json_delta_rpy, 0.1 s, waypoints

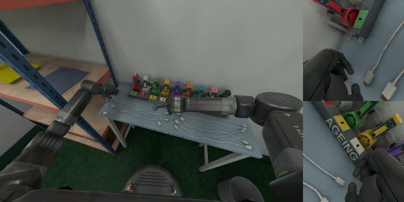R 485 -89 32, 2 -11 -99, 99 13 1, 5, tips 18 33 106, 18 62 107, 7 44 75, -10 40 66, -21 39 60. L 586 320 33, 17 24 -96, -81 59 0, 11, tips 17 -28 107, 18 -65 108, 7 -43 74, -10 -40 66, -22 -39 60. Base. Camera 92 5 580, 65 4 -76, 5 -100 0

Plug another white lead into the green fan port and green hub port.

{"right": {"position": {"x": 0.0, "y": 0.1, "z": -0.1}, "thumb": {"thumb_x": 0.0, "thumb_y": -0.2, "thumb_z": 0.1}, "index": {"index_x": -0.1, "index_y": 0.2, "index_z": 0.1}, "middle": {"middle_x": 0.0, "middle_y": 0.0, "middle_z": 0.1}, "ring": {"ring_x": -0.1, "ring_y": 0.0, "ring_z": 0.7}, "little": {"little_x": -0.7, "little_y": 0.1, "little_z": -0.4}}, "left": {"position": {"x": -0.5, "y": -1.0, "z": 0.7}, "rotation": {"roll": -0.1, "pitch": 0.0, "yaw": 0.1}, "thumb": {"thumb_x": 0.0, "thumb_y": -0.2, "thumb_z": 0.0}, "index": {"index_x": 0.0, "index_y": 0.1, "index_z": 0.0}, "middle": {"middle_x": 0.0, "middle_y": 0.0, "middle_z": 0.1}, "ring": {"ring_x": 0.0, "ring_y": 0.0, "ring_z": 0.1}, "little": {"little_x": 0.2, "little_y": -0.1, "little_z": -0.1}}, "base": {"forward": 0.3, "left": 0.0, "turn_left": 0.1}}
